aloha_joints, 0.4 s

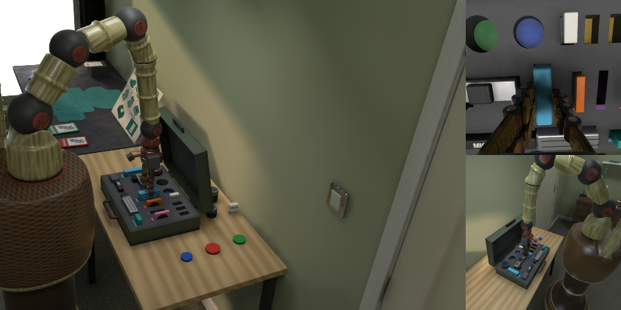R joints -13 38 29 105 1 8 19, 483 108 109, 0 0 -100, -11 -99 0, 23. Torso joints 438. Base. Camera -272 -1370 1209, 54 69 -48, 82 -57 10
[-0.231, 0.671, 0.501, 1.830, 0.019, 0.138, 0.326, 0.18, 0.438, 0.000, 0.000, 0.000]

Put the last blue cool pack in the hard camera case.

[-0.231, 0.690, 0.506, 1.816, 0.016, 0.128, 0.330, 0.25, 0.438, 0.000, 0.000, 0.000]
